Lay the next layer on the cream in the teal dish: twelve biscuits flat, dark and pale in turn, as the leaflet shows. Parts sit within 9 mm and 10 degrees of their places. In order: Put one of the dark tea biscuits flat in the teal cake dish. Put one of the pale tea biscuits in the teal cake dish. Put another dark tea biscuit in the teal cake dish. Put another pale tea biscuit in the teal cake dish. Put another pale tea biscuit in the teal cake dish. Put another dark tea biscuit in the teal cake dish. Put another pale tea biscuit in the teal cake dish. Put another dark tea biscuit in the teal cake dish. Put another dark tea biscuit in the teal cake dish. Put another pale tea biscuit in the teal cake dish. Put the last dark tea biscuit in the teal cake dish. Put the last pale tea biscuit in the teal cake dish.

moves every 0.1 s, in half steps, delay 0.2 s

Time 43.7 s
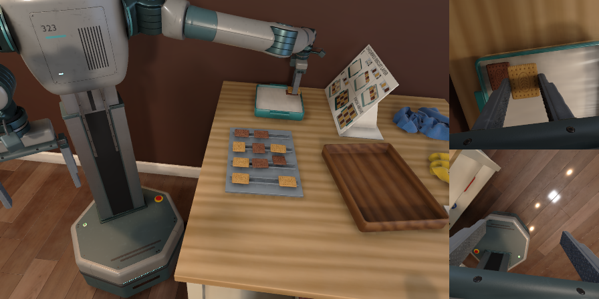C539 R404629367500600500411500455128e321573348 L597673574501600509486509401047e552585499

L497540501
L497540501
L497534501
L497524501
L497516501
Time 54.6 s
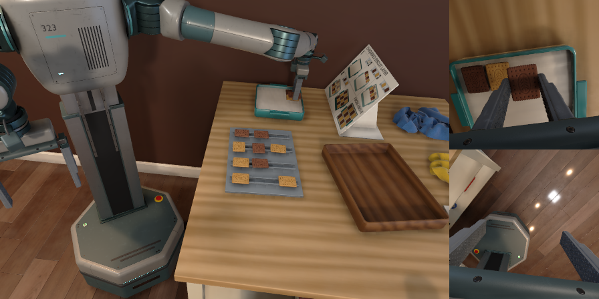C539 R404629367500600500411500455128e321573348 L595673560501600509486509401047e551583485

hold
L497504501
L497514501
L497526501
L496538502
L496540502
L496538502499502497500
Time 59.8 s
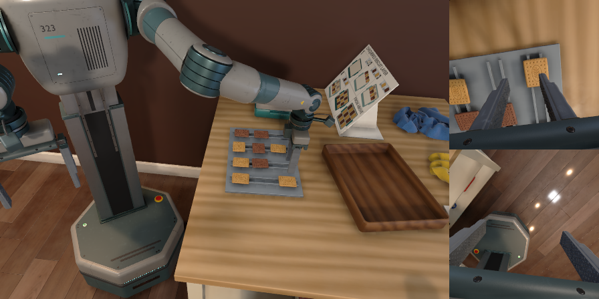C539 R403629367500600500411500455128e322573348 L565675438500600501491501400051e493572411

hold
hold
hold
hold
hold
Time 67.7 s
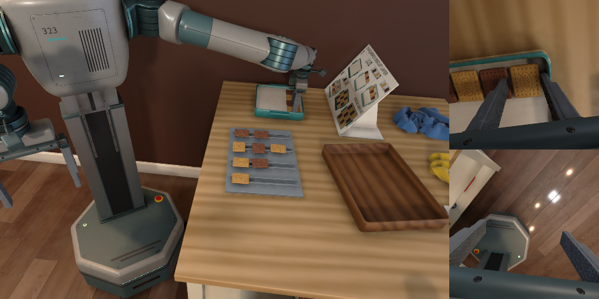C539 R404629367500600500411500455128e322574348 L593683548501600509486509401053e548587475

L485444470
L471442439497500501500
L456448406495500501500
L445464381
L440478366495502501500
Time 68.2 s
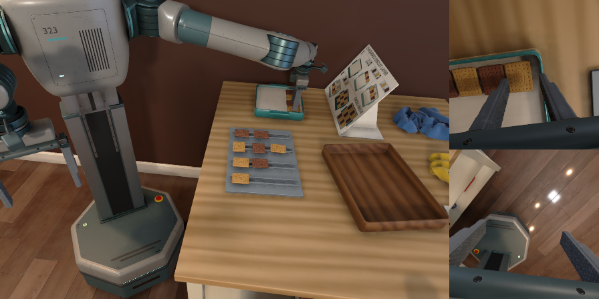C539 R404629367500600500411500455128e321574348 L591676544501600509486509401051e546583470

L439488361495502501500
L439494361
L437496360495500501500
L437498360495500501500
L435500359495500501500
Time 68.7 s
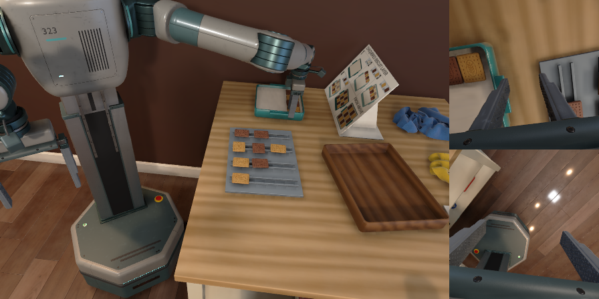C539 R404629367500600500411500455128e322574348 L581672519501600506485506401051e536576449

L437504360495502501500
L441512369495502501500
L447524382
L459534408495500501500
L471538439
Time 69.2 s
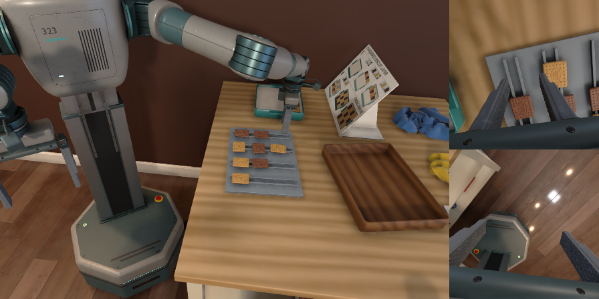C539 R403629367500600500411500455128e322574348 L569673492501600503484503401051e520572429

L485534467
hold
L495510497
hold
hold
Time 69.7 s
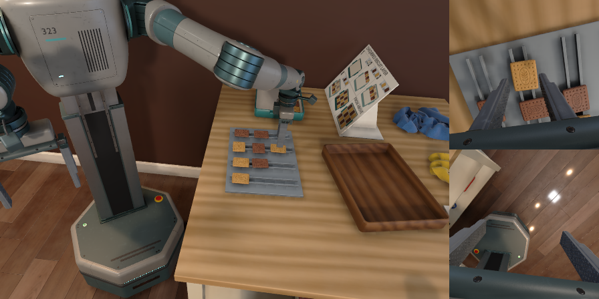C539 R403629367500600500411500455128e322574348 L564679479500600501484501401051e513574423

hold
hold
L499512502500500500513
L501526503
L501536503
L501538503
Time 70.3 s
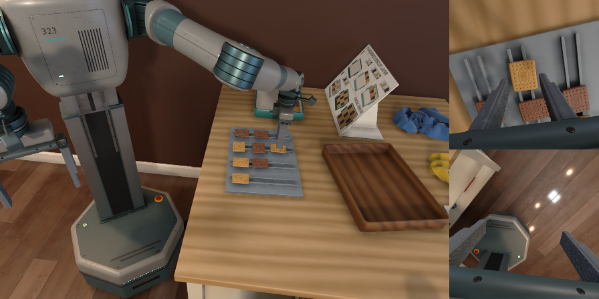C539 R403629367500600500411500455128e322574348 L564680479500600500484500401064e513575423

L499530502
L499522502
L499512502
hold
hold
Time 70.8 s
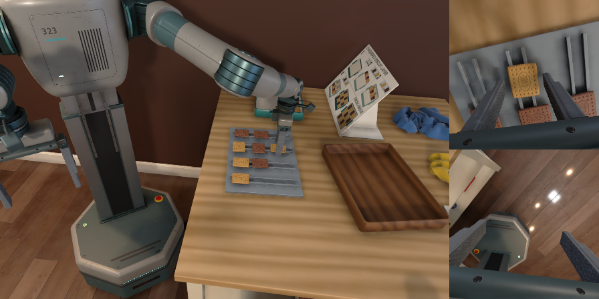C539 R403629367500600500411500455128e322574348 L564687479500600500484500401064e513580424

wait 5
L499498502
hold
hold
L499498502499500502480
hold
hold
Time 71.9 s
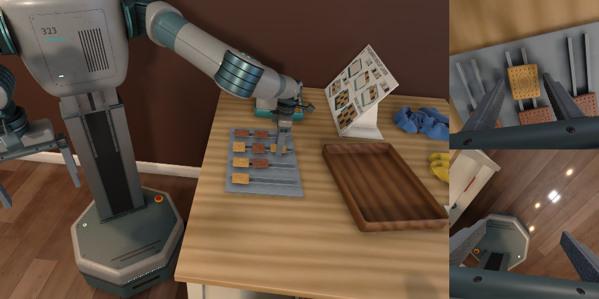C539 R403629367500600500411500455128e322574348 L564688479500600500484500401064e514580424

hold
L499492502500500500496
L499478502
L499456509
L502434524
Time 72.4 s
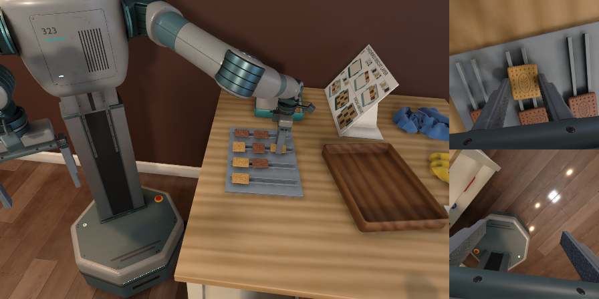C539 R403629367500600500411500455128e322574348 L564687479499600500484500401047e514580424

L506424552
L511428591
L519444621
L519466644
L521482652
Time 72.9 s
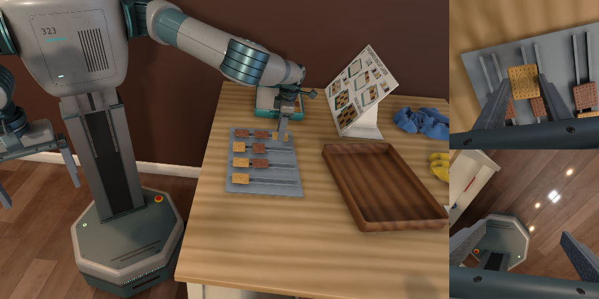C539 R403629367500600500411500455128e322574348 L565675488500600500484500401047e517573426

L522492655
L522496658
L522496658
L522496658
L522496658499498497500
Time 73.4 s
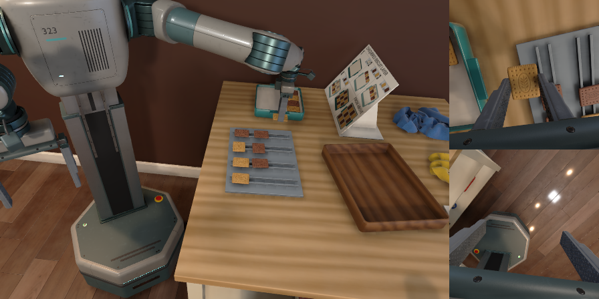C539 R404629367500600500411500455128e322574348 L570673517499600500484500401047e533574444

L521498657
L521498657
L522498655
L521496657
L521496657
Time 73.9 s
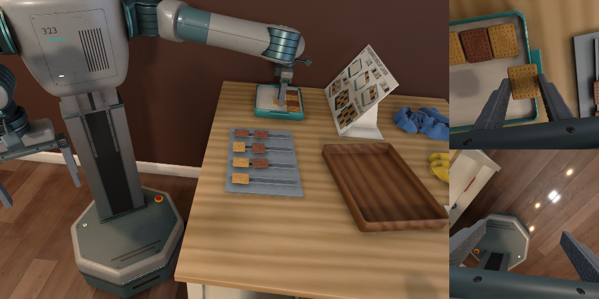C539 R404629367500600500411500455128e322574348 L575673546499600499485499401047e547578470

L521496657
L520498650
L518500637
L515502611
L510504585
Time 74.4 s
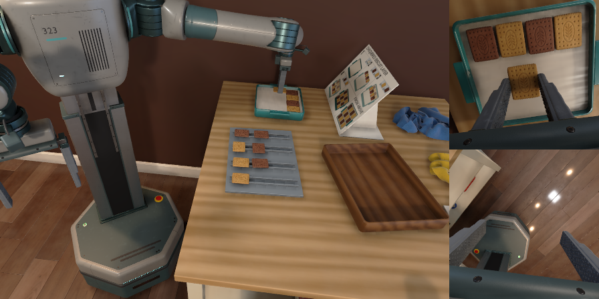C539 R404629367500600500411500455128e321574348 L579673576499600499485499401047e553581498

L507504555
L502502532
hold
hold
hold
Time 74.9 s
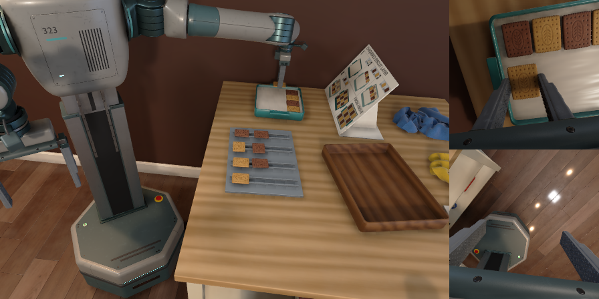C539 R404629367500600500411500455128e321574348 L582674590500600499485499401047e553582514

hold
L497508501
L497518501
L497532501
L497540501
L497538501
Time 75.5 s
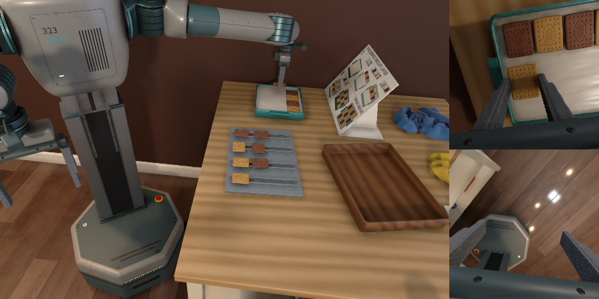C539 R404629367500600500411500455128e321574348 L582676590500600499485499401047e553582515

L497532501
L497524501503498499500
L497516501
hold
L497502501500500500500
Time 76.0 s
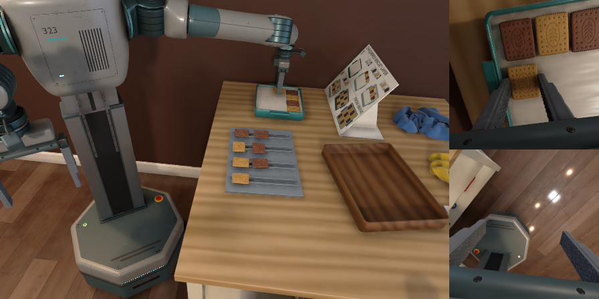C539 R404629367500600500411500455128e321574348 L582683590500600500485500401047e552584517

hold
hold
hold
hold
hold
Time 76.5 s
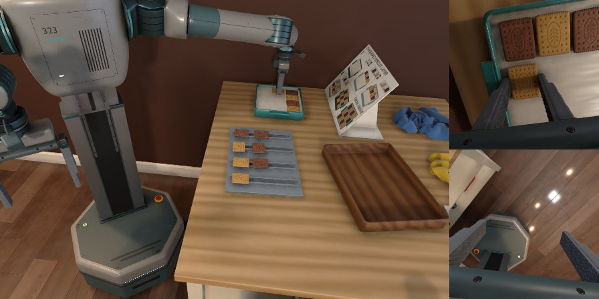C539 R404629367500600500411500455128e321574348 L582684590500600500486500401047e552585517

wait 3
L498498499500500500510
L498498499500500500504
L499490502
L498478503e501500491
L493460491500506500500e503494472
L487444471500518500500e505490449
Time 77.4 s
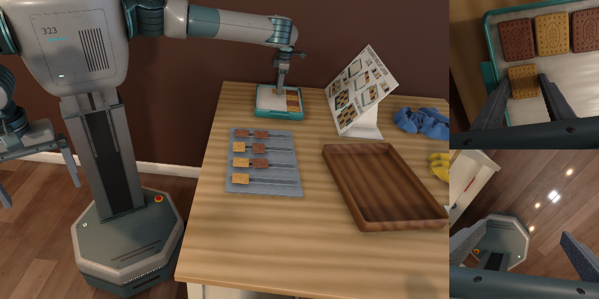C539 R404629367500600500411500455128e321574348 L582683590500600500486500401051e552585517

L478440440498530499500
L468448409498540499500
L459464385500546500500
L454478370500550500500
L451488364500550500500
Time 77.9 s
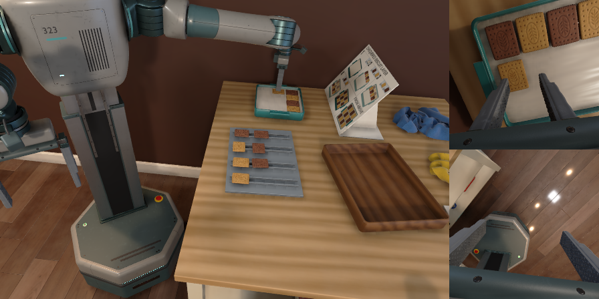C539 R404629367500600500411500455128e321574348 L579675583500600500474500404051e553582507

L450494361499552502500
L449496360499552502500
L449496360499552502500
L449498360499552502500
L449498360499550502500
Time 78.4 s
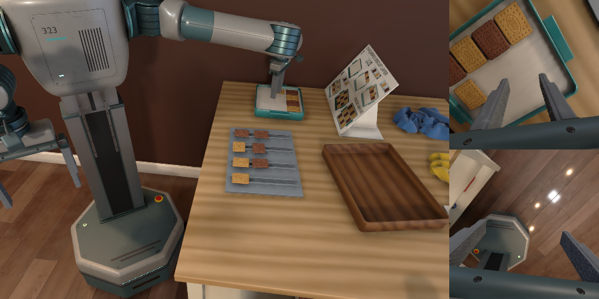C539 R404629367500600500411500455128e322574348 L571672557500600500443501418051e550579479

L449498360499550502500
L449498360499550502500e427498368
L449498360499552502500e419498370
L448498362499552502500
L449498360500552500500
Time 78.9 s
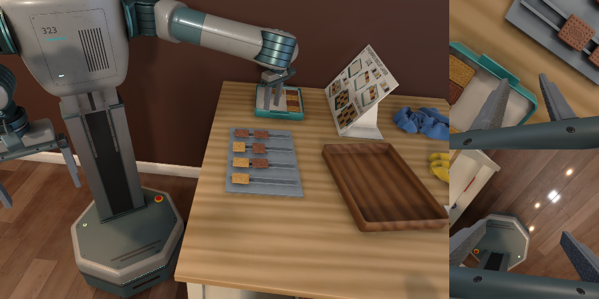C539 R404629367500600500411500455128e322574348 L561672530500600500419500442051e539576453

L450498361498552499500
L450500361498552499500
L449504363499552502500
L451514371499548502500
L457524386499544502500
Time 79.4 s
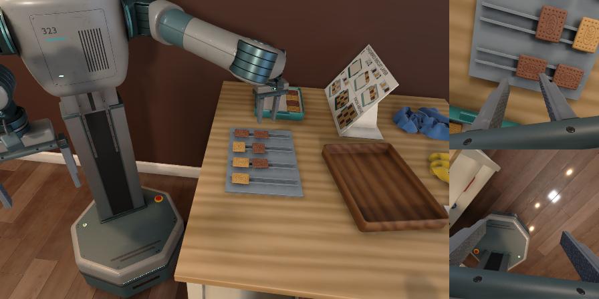C539 R403629367500600500411500455128e322574348 L552672503500600500404500473051e521575430

L466534412499536502500
L477538442497528501500
L489534468498518499500
hold
hold
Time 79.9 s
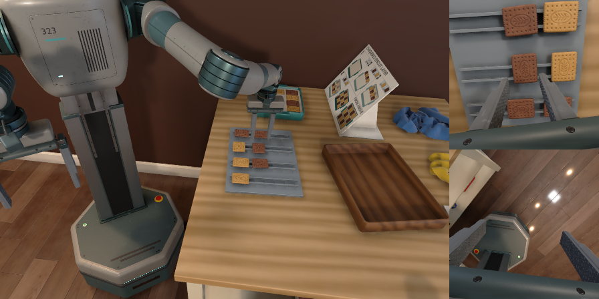C539 R403629367500600500411500455128e322574348 L545677482500600500400500501051e503577416

L498502499500502500500
hold
hold
hold
hold
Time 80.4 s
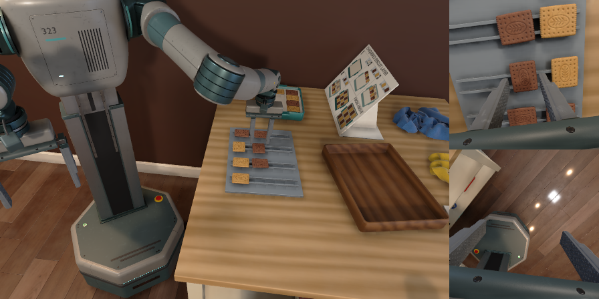C539 R403629367500600500411500455128e322574348 L544680480500600500400500505051e501580415

hold
L500498504
hold
hold
L501500503
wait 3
L499512502500500500513
L499526502
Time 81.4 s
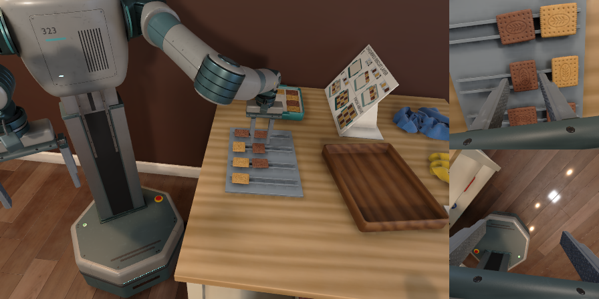C539 R403629367500600500411500455128e322574348 L544680480500600500400500506051e501580415

L498536503
L498536503
L499530502
L497522501
hold
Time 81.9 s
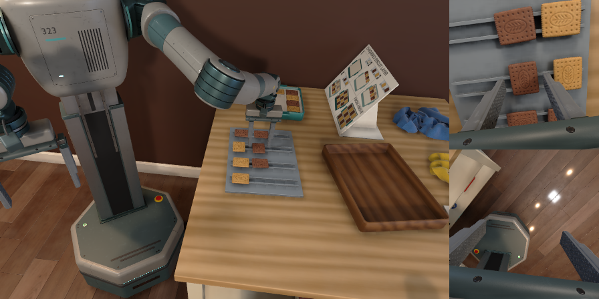C539 R403629367500600500411500455128e322574348 L544685480500600500400500506064e501584416

hold
L499500502
hold
hold
L499498502500502500480
hold
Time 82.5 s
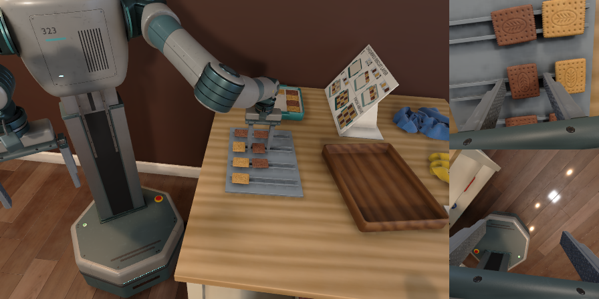C539 R403629367500600500411500455128e322574348 L544688480500600500400500506064e501586416

hold
hold
L499492502498498499500
L499480502e504480500
L500460507500492500500
L504442516501482498500
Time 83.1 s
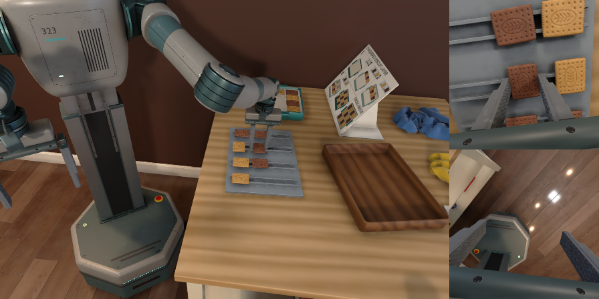C539 R403629367500600500411500455128e322574348 L544687480500600500400500506047e501586416

L512432538501470498500
L524432565501460498500
L533444592501454498500
L538460611503450499500
L542476621504450498500
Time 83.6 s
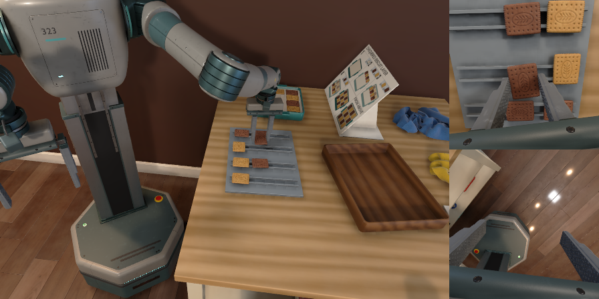C539 R403629367500600500411500455128e322574348 L546678484501600500400501493047e505578417

L543486623504450498500
L544492624502450497500
L543496626502448497500
L543498626502448497500
L543498626502448497500
